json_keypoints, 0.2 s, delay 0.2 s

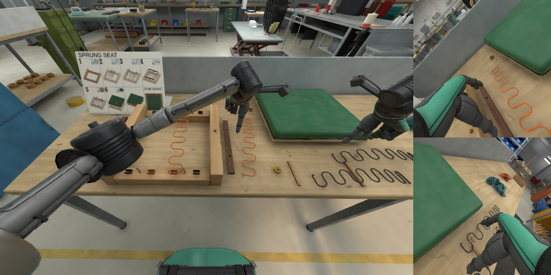R 479 -526 118, -1 5 -100, 28 -96 -5, 95, tips 15 -9 124, 24 99 126, 6 103 125, -10 40 66, -21 39 59. L 566 -120 124, -4 1 -100, -99 14 4, 96, tips 15 9 124, 24 -103 125, 6 -103 125, -10 -40 66, -21 -39 59. Base. Head 0 38. Camera 153 0 467, 68 0 -73, 0 -100 0
{"right": {"points": [479.6, -531.5, 238.1, 462.9, -470.6, 121.0, 494.9, -581.1, 115.6], "thumb": [15.3, -9.1, 124.0], "index": [23.9, 99.2, 126.4], "middle": [6.4, 103.0, 125.0], "ring": [-10.2, 40.0, 66.1], "little": [-21.3, 39.4, 59.2]}, "left": {"points": [571.2, -121.6, 244.3, 508.8, -112.1, 126.9, 623.5, -128.5, 122.0], "thumb": [15.0, 9.2, 123.9], "index": [24.1, -102.6, 125.4], "middle": [5.9, -103.4, 125.5], "ring": [-9.9, -40.1, 66.5], "little": [-21.0, -39.0, 59.3]}, "base": [0.0, 0.0, 0.000], "head": [0.000, 0.662]}

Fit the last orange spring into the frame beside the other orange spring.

{"right": {"points": [466.7, -631.1, 226.9, 459.6, -569.2, 109.2, 471.6, -683.9, 104.8], "thumb": [15.3, -9.2, 124.0], "index": [24.0, 103.1, 124.8], "middle": [6.4, 103.3, 125.0], "ring": [-10.3, 40.1, 65.3], "little": [-21.6, 39.4, 58.6]}, "left": {"points": [576.4, -168.4, 216.2, 514.7, -159.8, 98.4, 629.3, -176.0, 94.1], "thumb": [15.1, 8.7, 124.4], "index": [24.1, -102.6, 125.6], "middle": [5.9, -104.1, 125.3], "ring": [-10.8, -40.2, 66.2], "little": [-20.6, -39.0, 59.1]}, "base": [0.0, -0.1, 0.000]}
